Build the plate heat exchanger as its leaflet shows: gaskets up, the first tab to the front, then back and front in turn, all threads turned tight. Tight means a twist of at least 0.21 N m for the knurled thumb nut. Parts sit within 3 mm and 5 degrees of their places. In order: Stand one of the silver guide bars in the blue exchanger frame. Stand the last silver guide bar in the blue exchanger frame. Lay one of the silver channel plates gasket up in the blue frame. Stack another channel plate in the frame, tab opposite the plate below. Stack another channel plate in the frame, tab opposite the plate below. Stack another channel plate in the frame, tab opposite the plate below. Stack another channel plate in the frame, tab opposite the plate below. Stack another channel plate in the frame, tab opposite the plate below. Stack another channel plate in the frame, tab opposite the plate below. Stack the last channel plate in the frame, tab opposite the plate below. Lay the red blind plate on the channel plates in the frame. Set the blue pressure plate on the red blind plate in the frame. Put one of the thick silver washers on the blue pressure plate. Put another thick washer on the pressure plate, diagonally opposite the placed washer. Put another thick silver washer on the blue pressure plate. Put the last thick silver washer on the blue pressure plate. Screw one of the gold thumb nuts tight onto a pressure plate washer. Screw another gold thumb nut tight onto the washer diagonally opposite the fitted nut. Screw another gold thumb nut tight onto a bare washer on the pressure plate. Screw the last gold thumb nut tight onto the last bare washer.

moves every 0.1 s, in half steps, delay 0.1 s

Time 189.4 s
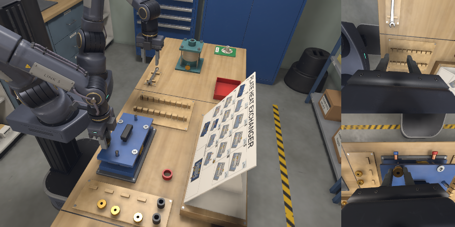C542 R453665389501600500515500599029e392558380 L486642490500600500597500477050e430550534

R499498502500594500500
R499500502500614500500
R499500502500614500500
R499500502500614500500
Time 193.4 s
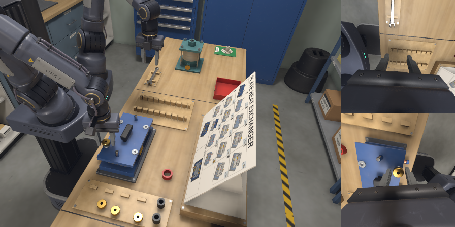C542 R453666389500600500403500477039e395554388 L486642490500600500597500476050e430550534

R500500500500386500500
R498500501500386500500
R498498501500384500500e497504488
R499498502501382502500
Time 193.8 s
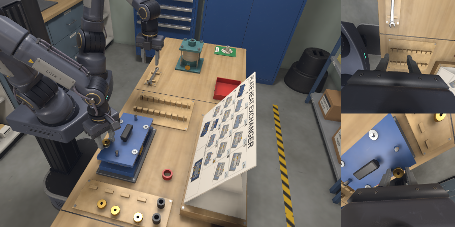C542 R453666389500600499443500418039e395555387 L486642490500600500597500476050e430550534

R498500501501384502500
R498500501500384500500
R498498501500384500500
R498498501500384500500
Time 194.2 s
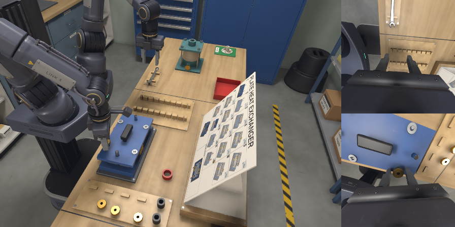C542 R453666389500600500525500403039e395555385 L486642490500600500597500476050e430550534

R498498501500386500500
R498498501500386500500
R498498501498382501500
R498500501498384501500
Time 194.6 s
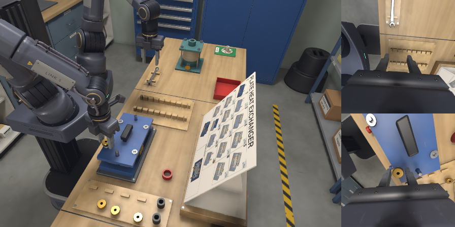C542 R453666389500600499593500464039e394556384 L486642490500600500597500476050e430550534

R499500502500384500500
R498498501501384502500
R498498501501386502500
R498498501500386500500e496508487
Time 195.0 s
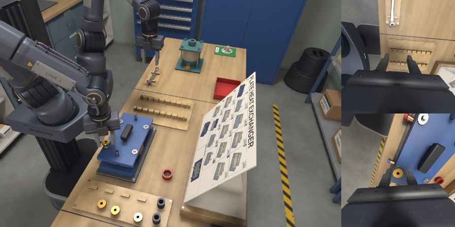C542 R453666389500600499593501536039e394556383 L486642490500600500597500476050e430550534

R498500501500384500500
R498500501500386500500
R501498502500392500461
R499498502500430500500
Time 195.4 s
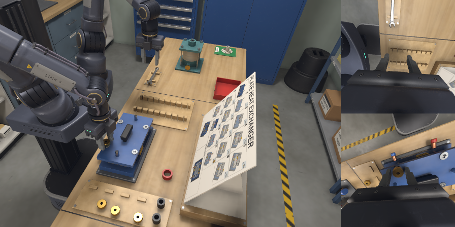C542 R453666389500600499536501593039e393558380 L486642490500600500597500476050e430550534

R498498501500472500500
hold
hold
hold
R499500502500548500500
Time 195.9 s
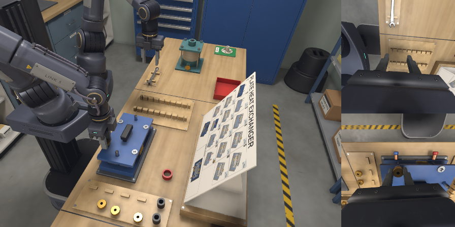C542 R453666389500600499515501599027e393558380 L486642490500600500597500476050e430550534

R499500502500596500500
R499500502499614498500
R499500502499614498500
R499500502499618498500
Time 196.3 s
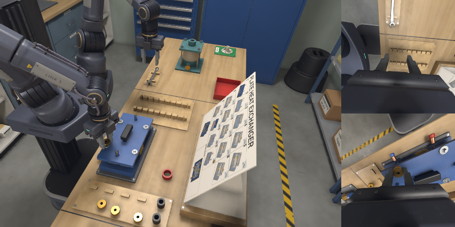C542 R453666389500600499563501577027e393557381 L486642490500600500597500476050e430550534

R499500502499618498500
R499500502499616498500
R499500502499616498500
R499500502499616498500
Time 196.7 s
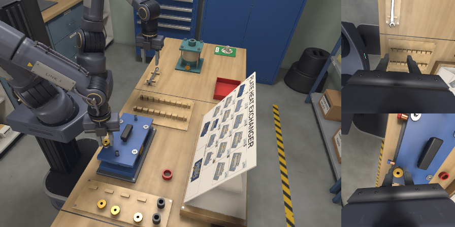C542 R453666389499600500600501503027e394556383 L486642490500600500597500476050e430550534

R499500502499616498500
R501500502498616499500
R501500502498614499500
R501500502498614499500
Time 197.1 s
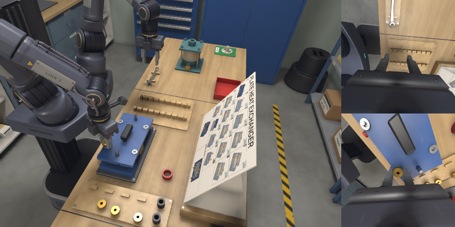C542 R453666389499600500560500420027e395556385 L486642490500600500597500476050e430550534

R501500502498614499500
R501500502497616497500
R501500502498616499500
R501500502498616499500
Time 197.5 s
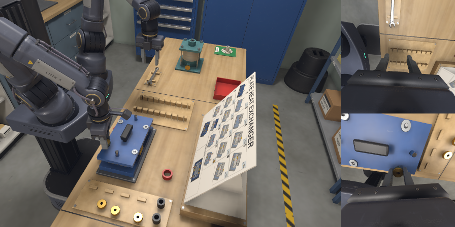C542 R453666389500600500491500400027e395555386 L486642490500600500597500476050e430550534

R501500502498616499500e500500500
R501500502498614499500
R500500500498618499500
R500500500498614499500
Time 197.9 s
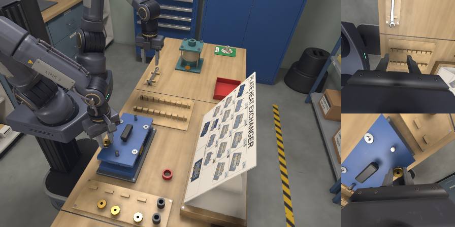C542 R453666389500600500419500442027e395555386 L486642490500600500597500476050e430550534

R500500500498616499500
R500500500498614499500
R500500500498616499500
R500500500498616499500
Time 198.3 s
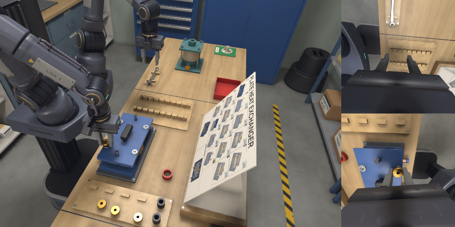C542 R453666389500600500402500521027e396554388 L486642490500600500597500477050e430550534

R498500501499616498500
R498500501499616498500
R498500501498610501512
R498500501498570501500
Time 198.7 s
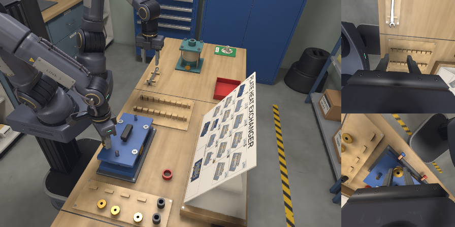C542 R453666389500600500451500587027e396554389 L486642490500600500597500477050e430550534

hold
R498500501499504498500
hold
R498498501
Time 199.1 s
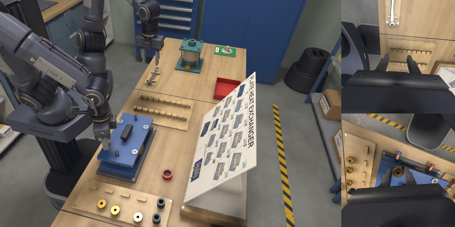C542 R453666389500600500481500598039e396554389 L486642490500600500597500476050e430550534

R498498501498492501500
R498498501498452501500
R499498502500410500500
R498498501501390502500
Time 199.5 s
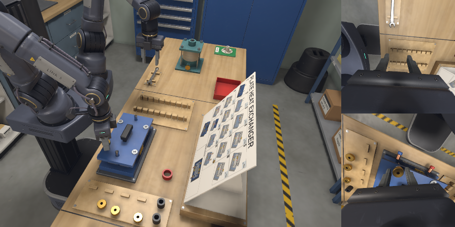C542 R453666389500600499467501594039e396554389 L486642490500600500597500476050e430550534

R498498501501386502500
R498500501500384500500
R498500501500384500500
R498498501500382500500e497506488
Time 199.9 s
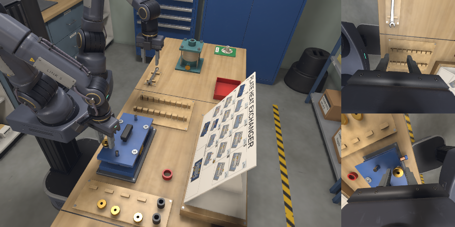C542 R453666389500600499408500540039e396554388 L486642490500600500597500476050e430550534

R500498500501386502500
R498500501501386502500
R499500502500384500500
R499498502500384500500
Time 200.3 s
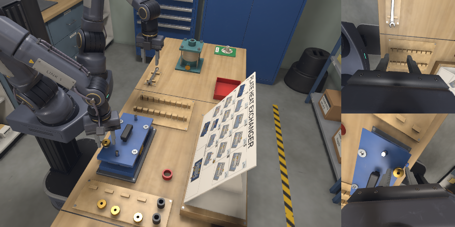C542 R453666389500600499409500458039e395555386 L486642490500600500597500476050e430550534

R498498501500382500500
R498498501501384502500
R498500501501382502500
R500500500500384500500
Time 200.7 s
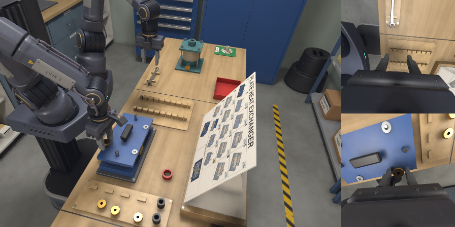C542 R453666389500600499472500404039e395555386 L486642490500600500597500476050e430550534

R498498501500386500500
R498498501500386500500
R498498501500384500500
R498500501500384500500
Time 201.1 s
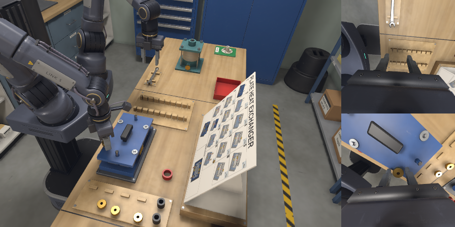C542 R453666389500600500553500415039e395556385 L486642490500600500597500476050e430550534

R498498501498386501500
R499498502498384501500
R498498501500382500500e496508487
R498500501501386502500
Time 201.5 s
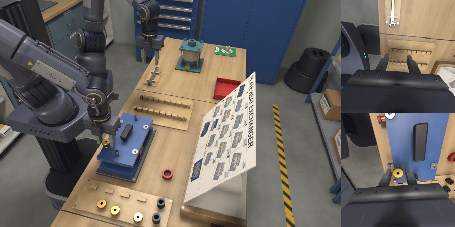C542 R453666389500600499600500495039e394557383 L486642490500600500597500476050e430550534

R498500501500386500500
R499498502500384500500
R498498501500384500500
R498500501501386502500
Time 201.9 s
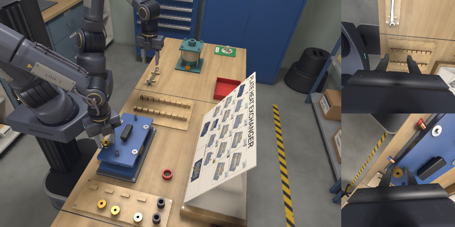C542 R453666389500600499577500564039e393557381 L486642490500600500597500476050e430550534

R498500501500392500461
R500498500500432500500
R498498501500474500500
R499498502500496500500
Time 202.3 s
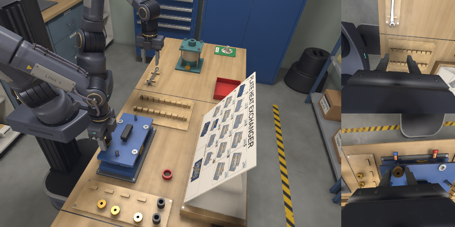C542 R453666389500600499517501599039e393558380 L486642490500600500597500476050e430550534

hold
hold
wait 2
R499498502500548500500
R499498502499594498500
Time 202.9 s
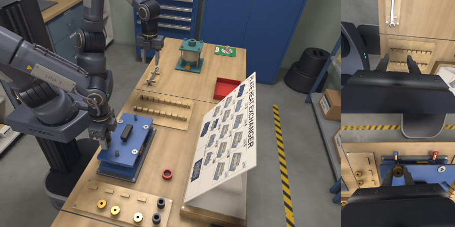C542 R453666389500600499519501598029e393558380 L486642490500600500597500476050e430550534

R499498502499612498500
R499498502499618498500
R499498502499618498500
R499498502499616498500
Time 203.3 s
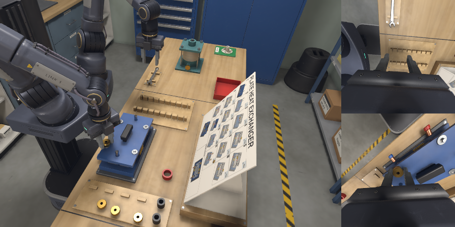C542 R453666389500600499585500553029e394557382 L486642490500600500597500476050e430550534

R499498502499616498500
R499498502499618498500
R499498502499616498500
R499498502499614498500
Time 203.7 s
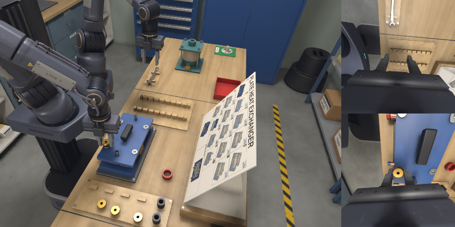C542 R453666389500600499598500482029e394556383 L486642490500600500597500476050e430550534

R501498502499616498500
R501498502499618498500
R501498502499616496500
R501498502497618497500
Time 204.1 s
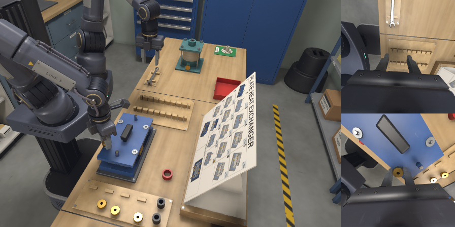C542 R453666389499600500552500415029e395556385 L486642490500600500597500476050e430550534

R501498502498616499500
R501498502498614499500
R501498502498616499500
R501498502498616499500e500500500
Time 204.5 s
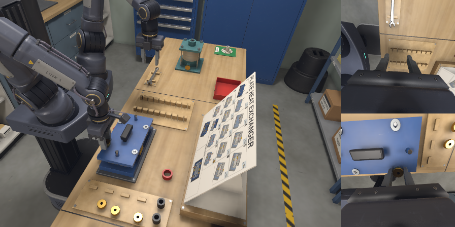C542 R453666389500600500460500408029e395555386 L486642490500600500597500476050e430550534

R501498502498616499500
R500498500498616499500
R500498500498614499500
R500498500499616498500
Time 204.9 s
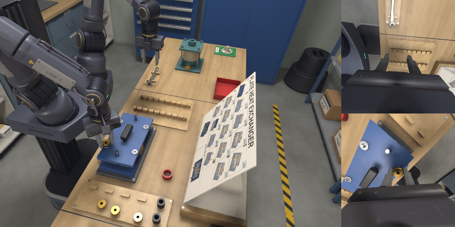C542 R453666389500600500409500459029e395555387 L486642490500600500597500476050e430550534

R500498500499616498500
R500498500499618498500
R500498500499618498500
R498498501499616498500
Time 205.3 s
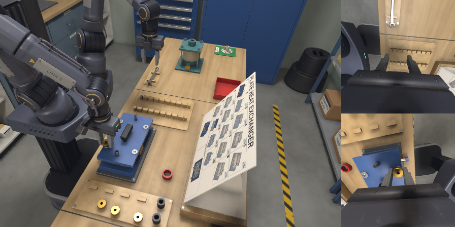C542 R453666389500600500414500552029e396554388 L486642490500600500597500477050e430550534

R498498501498614499500
R498498501498608499510
R498498501498568499500
R498498501498526499500
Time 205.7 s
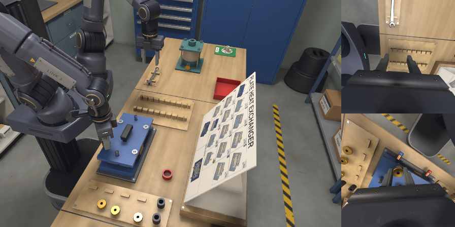C542 R453667389500600500470500595029e397554389 L486642490500600500597500477050e430550534

hold
R498500501500492500500
R498500501500452500500
R498498501500410500500
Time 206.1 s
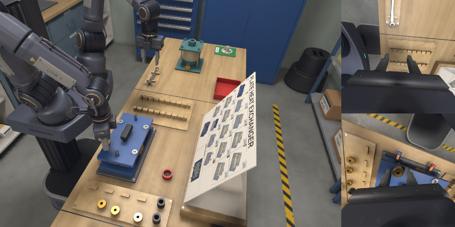C542 R453666389500600499479501598039e396554389 L486642490500600500597500476050e430550534

R498498501500388500500
R499498502500386500500
R499500502500384500500
R498500501501384502500
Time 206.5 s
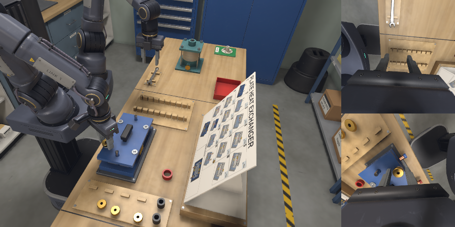C542 R453666389500600499419501559039e396554389 L486642490500600500597500476050e430550534

R498500501501382502500
R498498501500382500500e497504488
R498498501500384500500
R498498501500384500500
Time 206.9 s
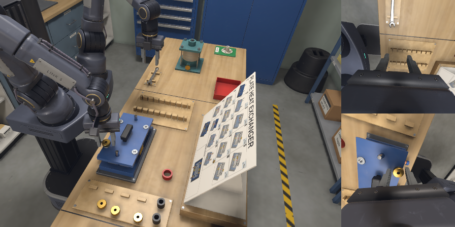C542 R453667389500600500403500478039e396555387 L486642490500600500597500476050e430550534

R500498500500386500500
R498498501500386500500
R498500501500386500500
R498500501498384501500
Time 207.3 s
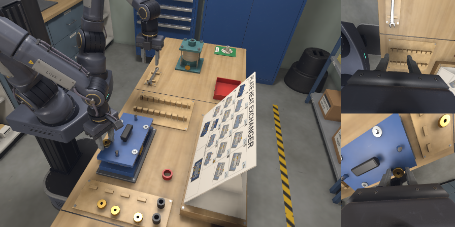C542 R453666389500600500452500412039e395555386 L486642490500600500597500476050e430550534

R499498502498386501500
R499498502501386502500
R498498501501384502500
R500500500500384500500
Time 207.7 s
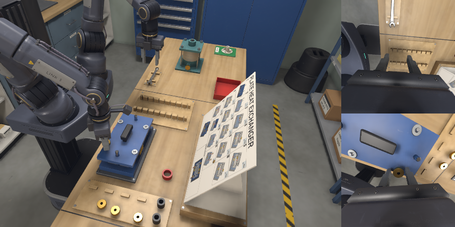C542 R453666389500600499534499406039e395556385 L486642490500600500597500476050e430550534

R498500501500384500500
R498498501500384500500
R498498501500386500500e497506488
R498498501500384500500
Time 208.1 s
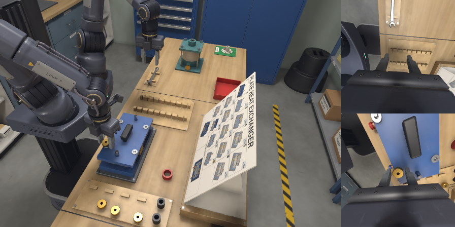C542 R453667389500600500593500463039e395556384 L486642490500600500597500476050e430550534

R498500501500384500500
R498498501498384501500
R498498501498386501500
R498498501501386502500
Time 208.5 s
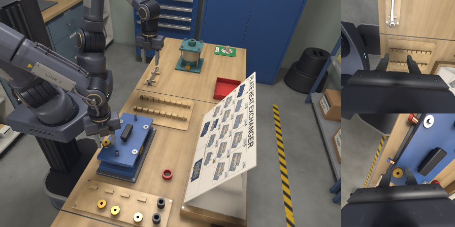C542 R453666389500600499589500546039e394557382 L486642490500600500597500476050e430550534

R498500501501384502500
R498500501500390500461
R499498502500430500500
R499498502500476500500
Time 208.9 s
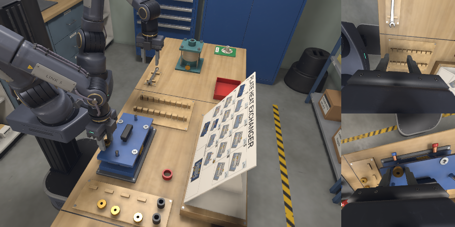C542 R453667389500600499519501598039e393558380 L486642490500600500597500476050e430550534

hold
hold
hold
hold
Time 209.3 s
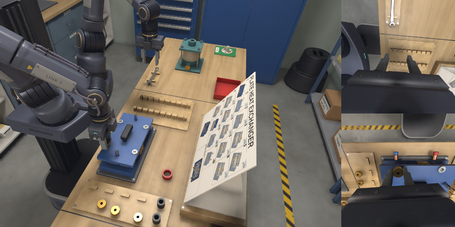C542 R453666389500600499515501599027e394558380 L486642490500600500597500476050e430550534

hold
R499498502500546500500
R499498502499594498500
R499498502499612498500
R499498502499614498500
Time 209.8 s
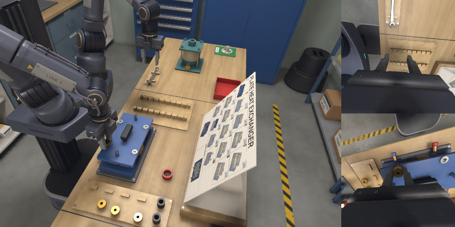C542 R453667389500600499555501583027e394557381 L486642490500600500597500476050e430550534

R499498502499618498500
R499498502499616498500
R499498502499616498500
R499498502499614498500e501500502
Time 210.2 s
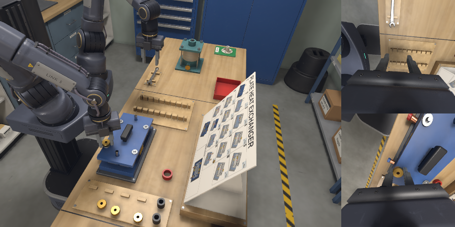C542 R453667389500600499597501523027e394557382 L486642490500600500597500476050e430550534

R499498502499616498500
R499498502499616498500
R501498502499616498500
R501498502498614499500
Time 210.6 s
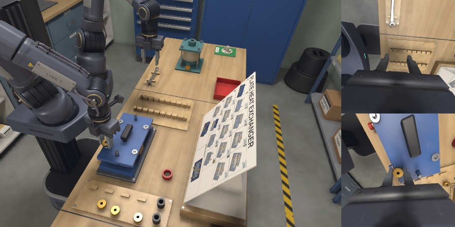C542 R453667389499600500582500442027e395556383 L486642490500600500597500476050e430550534

R501498502498616499500
R501498502498614499500
R501498502497614497500
R501498502497614497500
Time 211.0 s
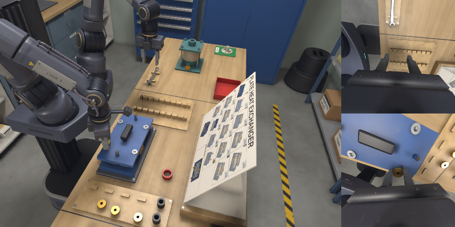C542 R453667389499600500511500401027e395556385 L486642490500600500597500476050e430550534

R501498502498616499500
R501498502498618499500
R501498502498616499500
R500498500498618499500
